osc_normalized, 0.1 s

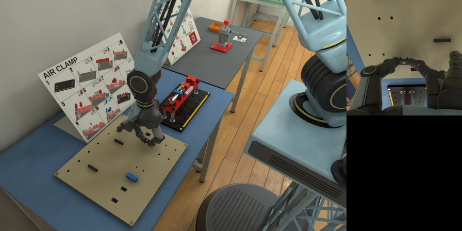R 504 284 897, -1 1 -100, 100 5 -1, 18, tips 0 -23 175, 30 115 164, 0 18 178, -30 110 169. Camera 109 683 1547, 42 -60 -68, -79 -61 5

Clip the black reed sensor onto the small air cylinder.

[0.022, -0.111, 0.106, 0.000, -0.001, 0.014, 0.96, 0.000, 0.000, 0.000, 0.000, -0.017, 0.009, 0.000, 0.000, 0.000, 0.000, 0.000, 0.000]
